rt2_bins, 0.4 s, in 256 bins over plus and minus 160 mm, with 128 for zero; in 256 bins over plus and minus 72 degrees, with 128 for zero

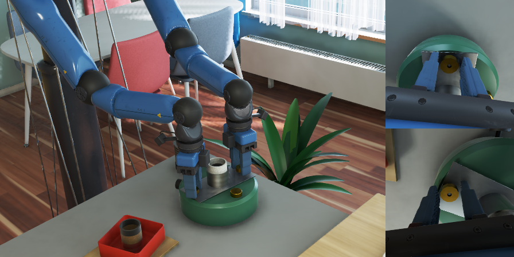R 622 -121 88, 0 0 -100, -46 89 0, 36. L 646 41 89, 0 0 -100, 96 -28 0, 37. Base. Camera 1571 -999 912, -65 61 -45, 71 70 -7

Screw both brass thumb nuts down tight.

0 129 128 128 128 128 219 157 128 128 128 128 128 219 155 128 128 128
